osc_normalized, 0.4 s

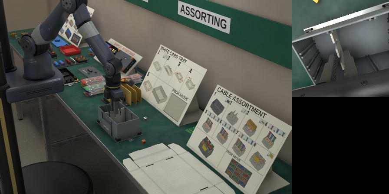R 289 -412 82, 0 0 -100, 1 -100 0, 16. Base. Camera -443 -1992 1000, 45 78 -44, 87 -50 0

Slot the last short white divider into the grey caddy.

[0.002, 0.001, 0.036, 0.000, 0.000, 0.000, 0.71, 0.000, 0.000, 0.000]
